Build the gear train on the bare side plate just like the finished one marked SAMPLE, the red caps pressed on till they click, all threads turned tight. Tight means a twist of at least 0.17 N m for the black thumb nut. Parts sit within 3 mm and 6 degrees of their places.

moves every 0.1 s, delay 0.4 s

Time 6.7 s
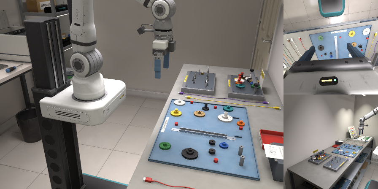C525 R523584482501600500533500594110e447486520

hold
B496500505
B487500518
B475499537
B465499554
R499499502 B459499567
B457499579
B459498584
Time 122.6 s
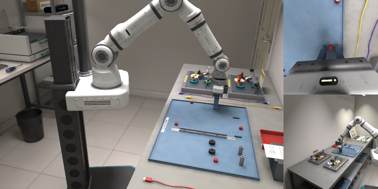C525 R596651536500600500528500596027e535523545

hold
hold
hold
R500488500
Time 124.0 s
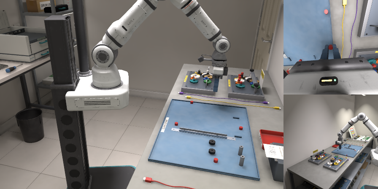C525 R596629550500600500528500596014e524511555

R501500555
R500500556
R500500555500500500500
R500500555
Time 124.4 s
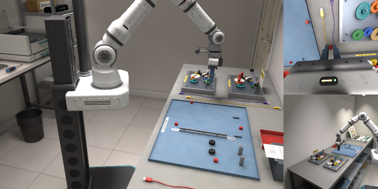C525 R596627574500600500528500596014e524511567

R500500555
R500500555
R501500555
R500500555
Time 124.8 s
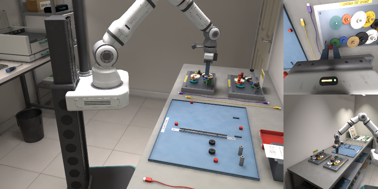C525 R596627599500600499528501596014e525514579

R500501553
R500506543
R500511531
R500513516
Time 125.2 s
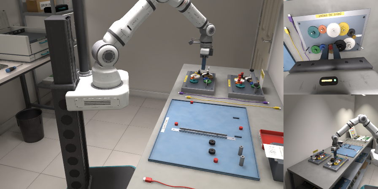C525 R596627623500600499528501596014e525520591

R500512505
R500508501
hold
hold
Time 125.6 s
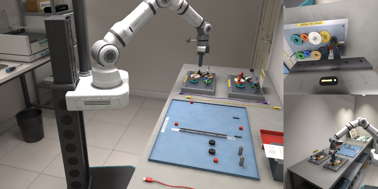C525 R596631640500600500528500596014e527527599

hold
hold
R500501500
R500503500
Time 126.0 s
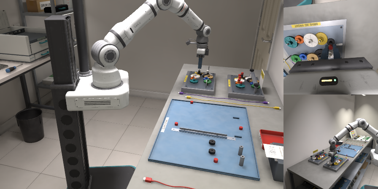C525 R596633640500600500528500596014e528528599

R500504500
R500505500
R499505499
R499505499
R500505500
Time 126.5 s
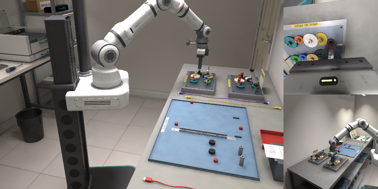C525 R596635641500600500528500596014e528528599

R500506500
R500506500
R500507500
R500507500
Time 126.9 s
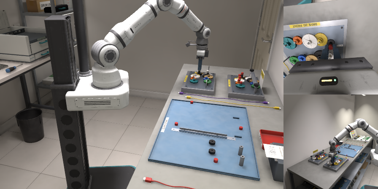C525 R596637640500600500528500596014e529529599

hold
R499505500
R499502500
R499500500
R499498500
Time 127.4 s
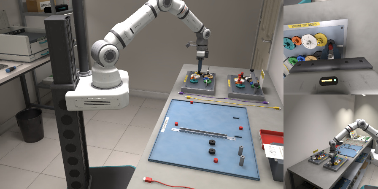C525 R596637640500600500528500596014e529530600

R499497500
hold
hold
R499499500
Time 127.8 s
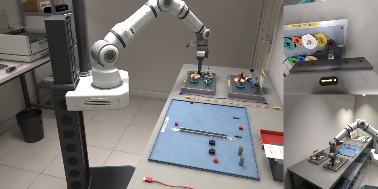C525 R596637640500600500528500596014e529530600

hold
hold
hold
R500500500
hold
hold
hold
R500500500500500500514
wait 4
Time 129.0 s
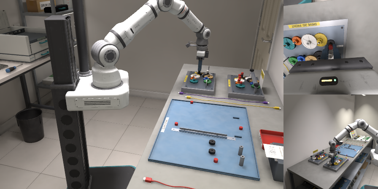C525 R596637640500600500528500596014e529530600

hold
R499489499
R497479495
R493477482
R488482468
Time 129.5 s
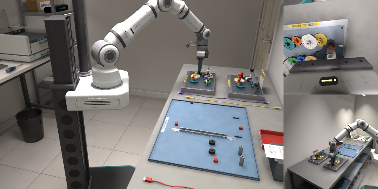C525 R596637640500600500528500596028e529530600

R484490457
R481496451
R480499449
R480500449
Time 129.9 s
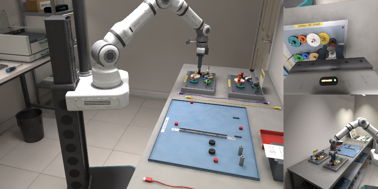C525 R594630635500600500528500596028e525521594

R480500449
R481499449
R481499450
R480500450
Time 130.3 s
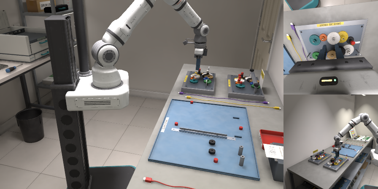C525 R586628614500600500528500596028e519511583

R480500449
R481499449
R481499450
R481500450
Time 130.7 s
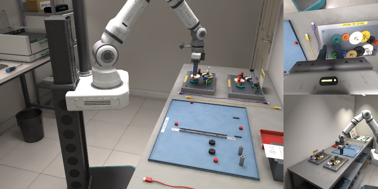C525 R578628592500600500528500596028e513504572

R480500450
R481499450500500500500
R481499449
R481500449
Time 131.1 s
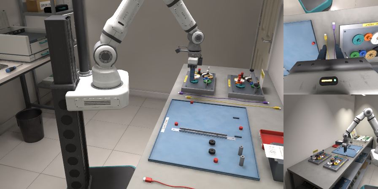C525 R570628569500600500528500596028e508499561

R481500450
R481500450
R481500449
R481501449
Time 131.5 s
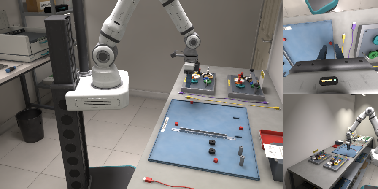C525 R561628547500600501528499596028e503496551

R481503450
R482507450
R483512451
R484517455
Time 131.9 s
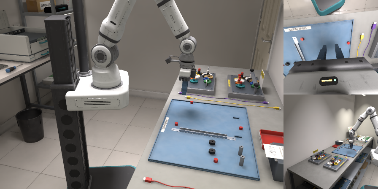C525 R553628525500600501528499596028e499496541

R488523468
R493525480
R498521491
R500515497
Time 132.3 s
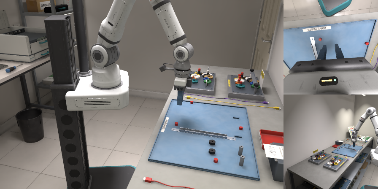C525 R545632503500600500528499596028e499498530

R500508500
hold
hold
hold
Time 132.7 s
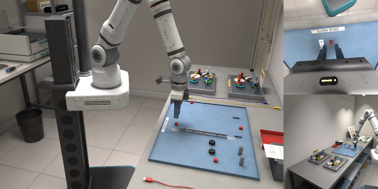C525 R542642496500600500528500596028e504503523

R500506500
R500513501
R500517501
R500517500
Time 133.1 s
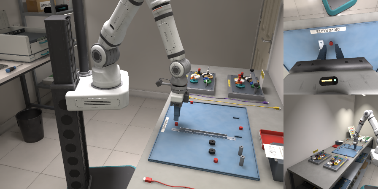C525 R542643496500600500528500596028e505504523

R500512500
R500506500
hold
hold
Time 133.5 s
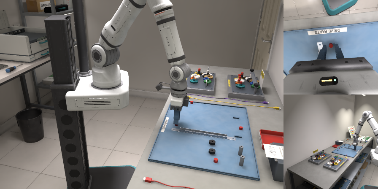C525 R542650496500600500528500596028e509508520

R500499500500500500472
hold
hold
hold
hold
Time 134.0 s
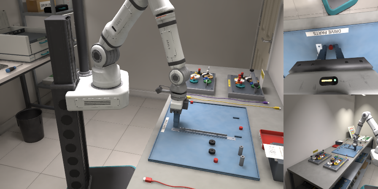C525 R542651496500600500528500596028e510508519

hold
R500500500
hold
hold
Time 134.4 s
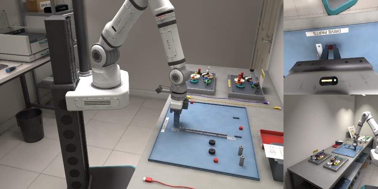C525 R542651496500600500528500596014e510508519

R500489500
R500477500
R501465504
R503458510
R508461522
R512469535
R515481544
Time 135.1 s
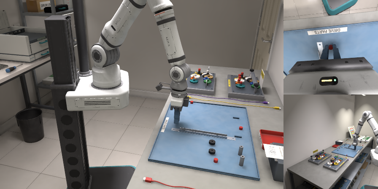C525 R542644496500600500528500596014e504503524

R517490548
R517496549
R518498549
R518500550
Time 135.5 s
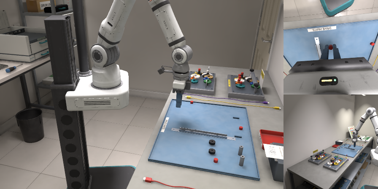C525 R546629508500600499528501596014e497496536

R518501550
R517501550
R517500550
R518500550
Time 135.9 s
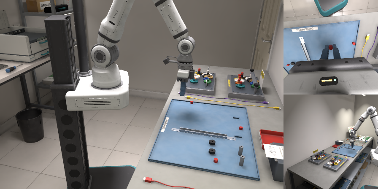C525 R554627529500600499528501596014e499495546

R518501550
R518501550
R518501550
R518501550
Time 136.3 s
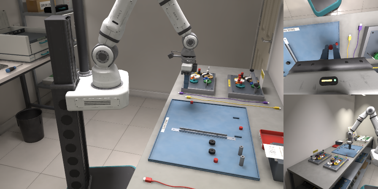C525 R561627551500600499528501596014e503496556

R518501550
R518501550
R518501550
R518501550
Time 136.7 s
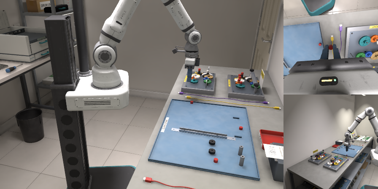C525 R569627573500600500528500596014e508500565

R518500550
R518500550
R517500550
R517501549
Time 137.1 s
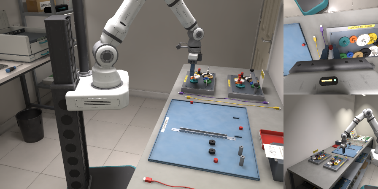C525 R576627595500600500528500596014e514505576

R516501547
R513506538
R510512527
R506514514500500499500
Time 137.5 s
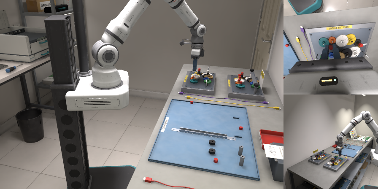C525 R584627617500600500528500596014e519512587

R502512505
R500506501
hold
hold
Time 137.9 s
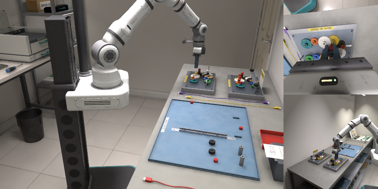C525 R589631632500600500528500596014e523520594

R499501499
R499502499
R500503500
R500504500
R500504500
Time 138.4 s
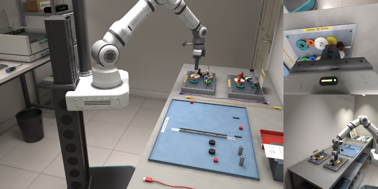C525 R589633633500600500528500596014e523521595

R499504500
R500504500
R500505500
R500505500
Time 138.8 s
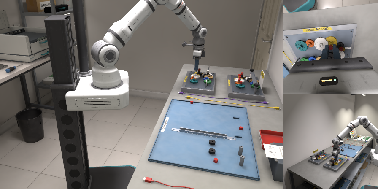C525 R589635633500600500528500596014e524521595

R500504500
R500505500
R500507500
R499507500
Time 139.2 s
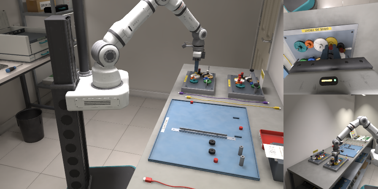C525 R589637633500600500528500596014e525522595

hold
hold
R500504500
R500502500
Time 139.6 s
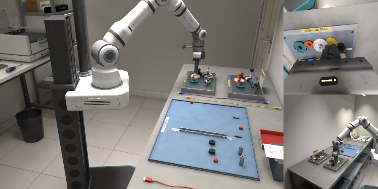C525 R589637633501600500528500596014e525522596

R500499500
R500498500
hold
hold
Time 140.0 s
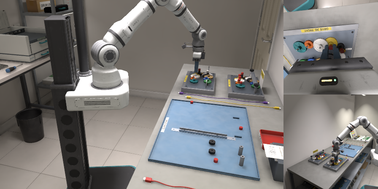C525 R589637633500600500528500596014e525522596

R500498500500500500514
hold
hold
hold
